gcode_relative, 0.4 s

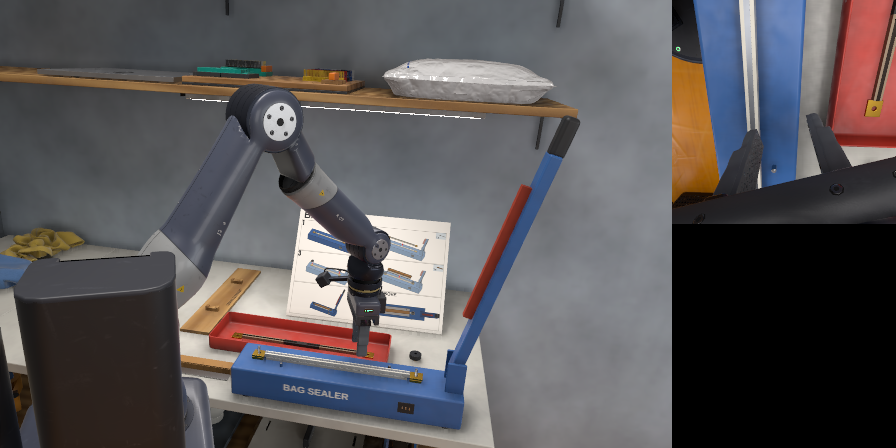R 203 -422 116, 0 2 -100, 99 -17 0, 44. Base. Camera -655 -75 685, 90 -30 -32, -30 -95 5

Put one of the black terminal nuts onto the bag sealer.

G91 G1 X10.3 Y-78.4 Z-10.4 A-0.2 B0.1 C39.2 S43.9
